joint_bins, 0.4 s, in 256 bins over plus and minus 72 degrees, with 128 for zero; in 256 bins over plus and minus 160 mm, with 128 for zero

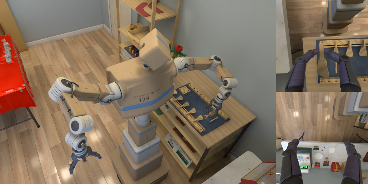R joints -6 133 1 103 -71 39 22, 288 -521 458, 0 0 -100, 0 100 0, 126, tips 0 -74 146, 0 74 147. L joints 26 78 -34 104 -80 5 109, 273 427 214, 0 -31 -95, -100 1 0, 5, tips 0 10 145, 0 -12 146. Torso joints 672. Base. Camera 778 -535 1417, -59 37 -72, 52 86 2

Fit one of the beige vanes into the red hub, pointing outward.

128 127 128 128 128 127 128 255 128 128 128 128 128 128 126 127 130 127 128 127 127 0 128 128 128 128 128 128 135 128 128 128
